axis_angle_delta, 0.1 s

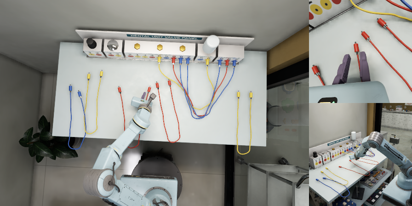R 633 69 58, 75 -19 -64, -26 -97 -1, 25. Base. Camera 494 35 1264, 9 1 -100, 5 -100 0

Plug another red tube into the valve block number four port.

position: 0.3 0.0 -0.2
